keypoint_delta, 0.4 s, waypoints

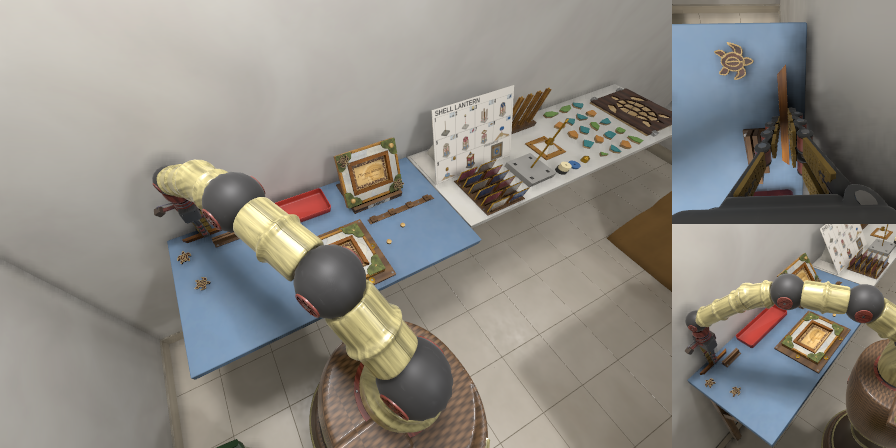R -472 869 588, -2 100 6, -44 -6 89, 12. Base. Camera 899, 1 81 58, 100 -1 0

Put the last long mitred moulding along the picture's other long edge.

R530465491498499512502501487 B500500500
